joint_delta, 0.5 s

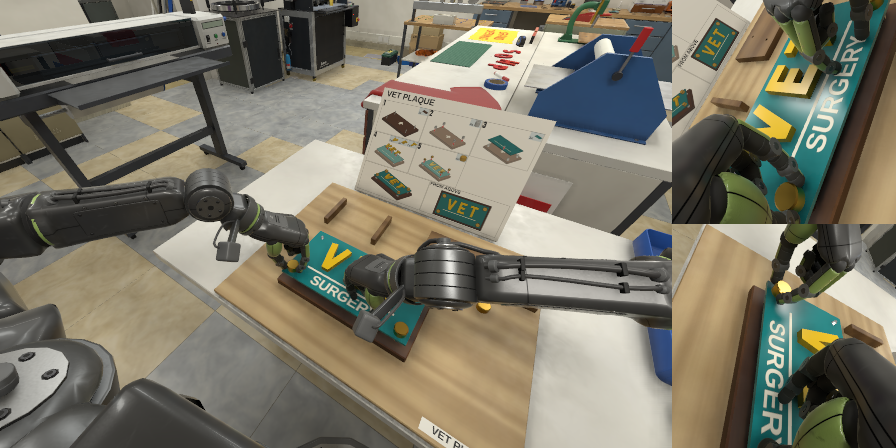R joints 92 17 -101 118 57 -53 52, 350 92 71, 1 0 -100, 48 88 1, 19, tips 15 23 124, 15 71 125, 6 44 75, -10 40 66, -21 39 60. L joints 65 83 -74 127 87 -49 -7, 375 254 74, 0 0 -100, -65 76 0, 5, tips 8 -31 125, 26 -57 126, 7 -44 70, -10 -42 63, -22 -41 56. Torso joints 407. Base. Camera 93 34 529, 66 29 -70, 40 -92 0

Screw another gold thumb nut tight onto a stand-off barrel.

R483500488498474503510499t506502501i499502501m500500500r500500500l500500500 L501498501497502499497503t496502499i502494500m500500499r500500500l501500499 B500500500
